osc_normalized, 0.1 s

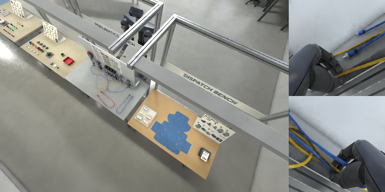R 484 -166 849, 52 0 -85, 85 -1 52, 10, tips 15 35 125, 22 59 126, 4 61 126, -13 57 122, -28 60 109. L 484 147 848, 53 0 -85, -85 1 -53, 8, tips 15 -36 125, 21 -58 125, 4 -60 125, -13 -58 122, -28 -59 109. Base. Camera 1400 986 2604, -36 -20 -91, -56 83 4

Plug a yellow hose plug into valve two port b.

[0.000, 0.000, 0.000, -0.005, -0.004, -0.001, 1.00, -0.001, 0.011, -0.002, 0.000, -0.015, -0.001, 0.000, 0.000, 0.000, 0.000, -0.012, 0.001, 0.000, -0.010, 0.000, 0.000, 0.000, 0.000, 0.000, 0.000, 0.000, 1.00, 0.000, -0.010, 0.001, 0.000, 0.010, 0.000, 0.000, 0.000, 0.000, 0.000, 0.014, 0.000, 0.000, 0.012, 0.000, 0.000, 0.000, 0.000]
